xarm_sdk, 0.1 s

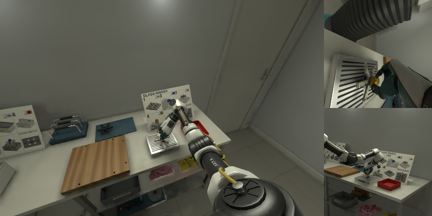R 503 -373 80, 42 28 -86, -55 84 0, 11, tips 17 28 124, 17 64 126, 6 45 62, -10 43 56, -22 42 51. Base. Head -36 36. Camera 63 -57 705, 66 -47 -59, -58 -81 0
arm.set_servo_cartesian([502.5, -372.9, 79.5, 179.9, 30.4, -146.8])
arm.set_gripper_position(97)
arm.move_thumb(17.1, 28.5, 123.7)
arm.move_index(17.0, 64.3, 125.9)
arm.move_middle(6.4, 44.7, 62.4)
arm.move_ring(-9.7, 42.6, 55.6)
arm.move_little(-21.8, 41.6, 51.0)
base.move(0.0, 0.0, 0.0)
head.move(-35.6, 35.9)

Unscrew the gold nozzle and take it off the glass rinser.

arm.set_servo_cartesian([502.9, -373.3, 78.5, 180.1, 29.8, -147.3])
arm.set_gripper_position(0)
arm.move_thumb(16.8, 44.1, 118.9)
arm.move_index(18.5, 45.7, 119.7)
arm.move_middle(6.3, 44.7, 62.4)
arm.move_ring(-10.2, 42.2, 55.9)
arm.move_little(-21.4, 41.5, 51.2)
base.move(-0.1, 0.1, 0.0)
head.move(-35.5, 35.9)
